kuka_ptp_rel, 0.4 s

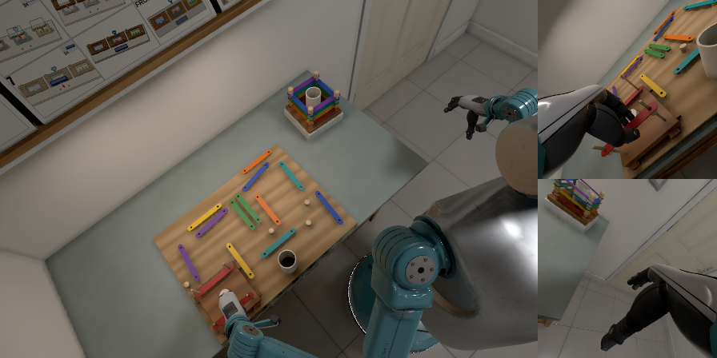R joints 13 17 -8 136 11 -104 18, 414 -228 168, 0 0 -100, 100 0 0, 96, tips 15 -12 123, 21 106 124, 4 106 125. L joints -43 20 70 105 72 -62 -35, 123 633 95, 2 6 -100, -94 -34 -4, 15, tips 15 -32 124, 21 -61 125, 4 -62 125. Torso joints 338. Base. Camera -4 452 1070, 45 -4 -89, -31 -94 -12

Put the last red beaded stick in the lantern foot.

L: PTP_REL {A1 3.13, A2 -1.28, A3 -4.41, A4 -5.46, A5 -1.50, A6 4.55, A7 -5.15}
L: GRIP(0.5)
